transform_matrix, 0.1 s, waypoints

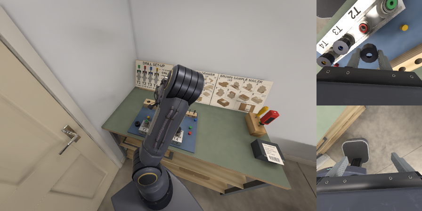R 391 -278 1197, 0 0 -100, 0 -100 0, 110. L 330 445 1002, 0 0 -100, 14 99 0, 42. Base. Head 54 45. Camera 21 66 1598, 42 57 -71, 80 -59 0
right matrix: 1.000 0.000 -0.002 0.391 0.000 -1.000 0.000 -0.278 -0.002 0.000 -1.000 1.197; gripper: 0.110
left matrix: -0.990 0.142 0.003 0.330 0.142 0.990 0.001 0.445 -0.003 0.002 -1.000 1.002; gripper: 0.042
base: 0.000 0.000 0.000
head: 0.934 0.784

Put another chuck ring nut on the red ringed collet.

right matrix: 1.000 0.000 -0.001 0.391 0.000 -1.000 0.001 -0.278 -0.001 -0.001 -1.000 1.197
left matrix: -0.993 -0.118 0.001 0.317 -0.118 0.993 0.001 0.442 -0.001 0.000 -1.000 1.010; gripper: 0.032
base: 0.000 0.000 -0.001
head: 0.932 0.783
